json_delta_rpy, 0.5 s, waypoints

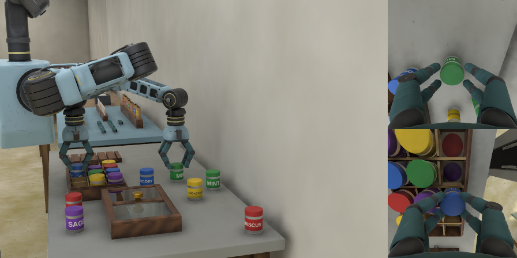R 213 49 79, 0 -1 -100, -98 21 0, 26, tips 19 -20 131, 19 22 130, -19 21 130, -19 -20 131. L 525 -47 63, 0 0 -100, 98 -21 0, 42, tips 19 29 131, 19 -29 131, -19 -29 131, -19 29 131. Base. Camera -191 -1530 502, 46 87 -19, 88 -47 -1

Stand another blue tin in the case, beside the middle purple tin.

{"right": {"position": {"x": -0.1, "y": 0.0, "z": -13.1}, "rotation": {"roll": 0.1, "pitch": -0.1, "yaw": 0.0}, "grip": 0.10, "thumb": {"thumb_x": -0.4, "thumb_y": 10.5, "thumb_z": -3.0}, "index": {"index_x": 0.0, "index_y": -17.1, "index_z": -6.1}, "middle": {"middle_x": 0.0, "middle_y": -16.9, "middle_z": -6.0}, "ring": {"ring_x": 0.0, "ring_y": 16.9, "ring_z": -6.1}}, "left": {"position": {"x": 0.1, "y": 0.1, "z": -0.2}, "rotation": {"roll": 0.1, "pitch": 0.0, "yaw": 0.0}, "thumb": {"thumb_x": 0.0, "thumb_y": -0.1, "thumb_z": 0.0}, "index": {"index_x": 0.0, "index_y": -0.9, "index_z": 0.0}, "middle": {"middle_x": 0.0, "middle_y": -0.2, "middle_z": 0.0}, "ring": {"ring_x": 0.0, "ring_y": -0.1, "ring_z": 0.1}}}
